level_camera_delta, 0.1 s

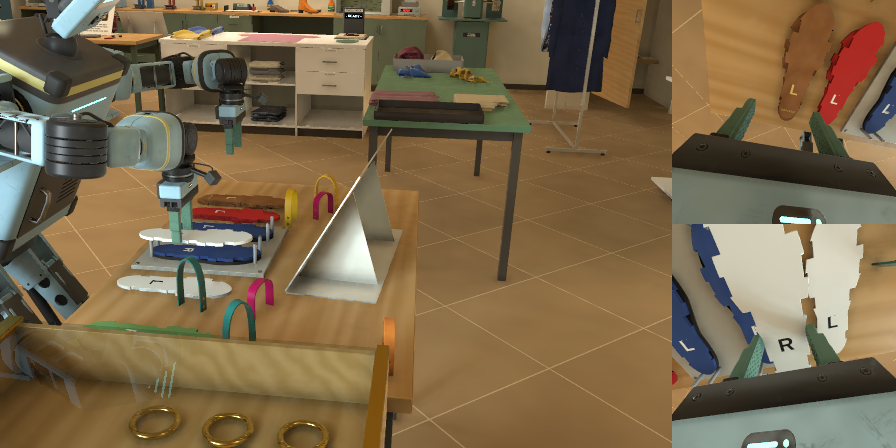R -326 547 1379, 0 100 -1, -13 -1 -99, 59. L -278 476 1855, 0 100 0, -11 0 -99, 76. Base. Camera 636, 1 35 93, 100 -2 0

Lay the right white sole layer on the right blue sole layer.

R508499544500500500487 L500500500 B500500500
